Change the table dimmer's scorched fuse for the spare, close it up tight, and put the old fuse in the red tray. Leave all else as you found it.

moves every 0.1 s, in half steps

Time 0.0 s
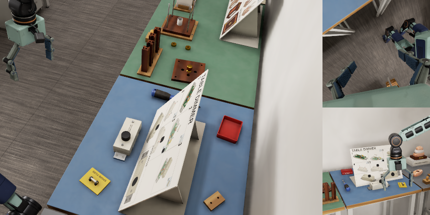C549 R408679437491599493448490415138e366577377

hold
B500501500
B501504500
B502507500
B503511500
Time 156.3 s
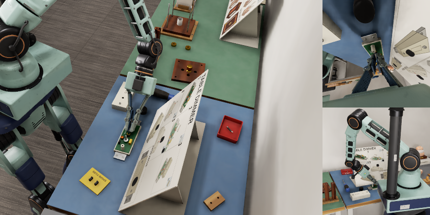C549 R491714408480572433596500472005e462588468

R501504501511500497500
R501504499520500493500
R500506497521500495500
R500510497517500496500
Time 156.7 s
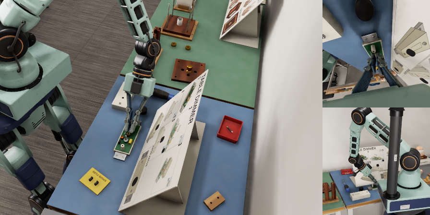C549 R490715408483581443596500472005e462582461

R500512497
R500512497
hold
R500510500501500499500
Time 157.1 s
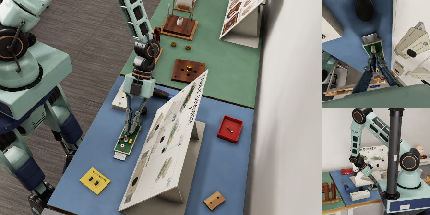C549 R490715408484582445596500472005e462581459

hold
hold
R501504499
R501498499
hold
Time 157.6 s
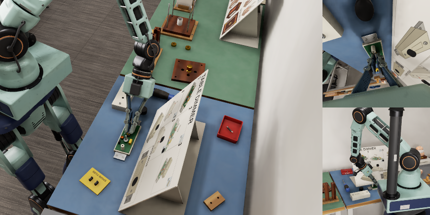C549 R490715408484582445596500472005e462581459

hold
R500498500500500500510
R500498500500500500509
hold
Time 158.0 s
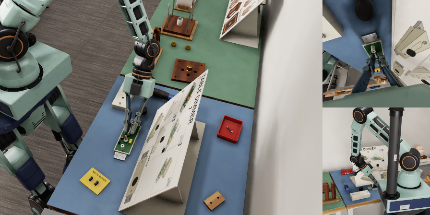C549 R491715408484582445596500472015e462581459

R499500499
R499496499e496502507
R500478500
R499456504501500501540
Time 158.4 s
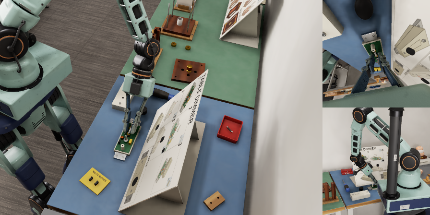C549 R490713407484582445596500472015e460579459

R488434519509502502540
R476422535517504502540
R466420553526502502540
R458428564530502500535
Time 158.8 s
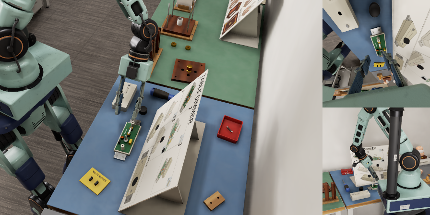C549 R486697415483588456596504471053e447564449

R460450577532504497500
R469478588534504496500
R487514594534502493500
R503546592532502489500
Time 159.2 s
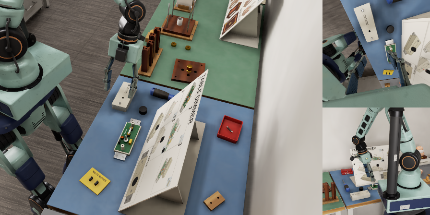C549 R480692433487597479595506471074e435556440

R511566583529502486500
R515570573525502485500
R511560553519500488500
R506544535515500489500
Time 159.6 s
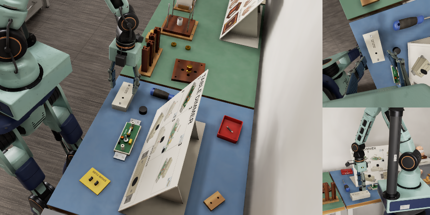C549 R482705448497600496596502471074e442559442

R502524518
hold
hold
R500502500
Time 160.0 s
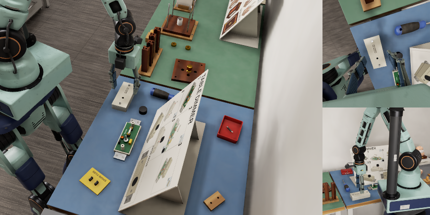C549 R483708451500600499596500471074e444560442

hold
hold
R499516499e512508508
R497532500501498499500e525516512
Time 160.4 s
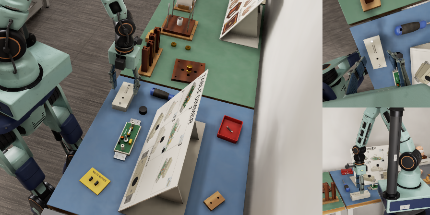C549 R482710451500600500596500471074e445561443

R497536500
R499534499
R500530500
R500526500
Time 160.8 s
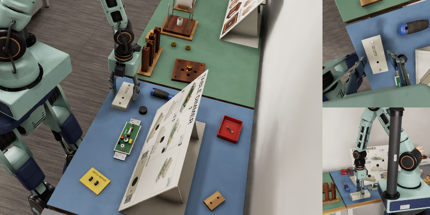C549 R482717451500600500596500472074e451566444

R499516501
R500504500
hold
R500500500500500500460
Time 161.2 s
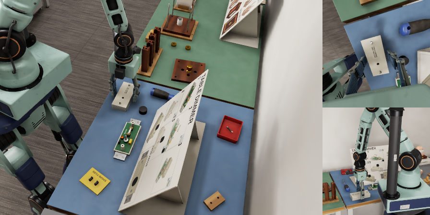C549 R482719451500600500596500472074e453567445

R500500500500500500460
R500500500500500500460
R500500500500500500460
R500500500500500500490
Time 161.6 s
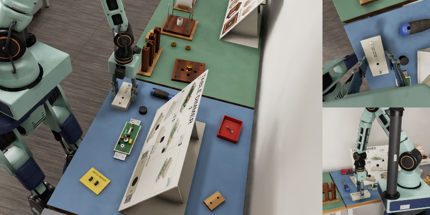C549 R482719451500600500596500472057e453567445

R500500500500500500490
R500500500500500500490
hold
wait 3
R500478500
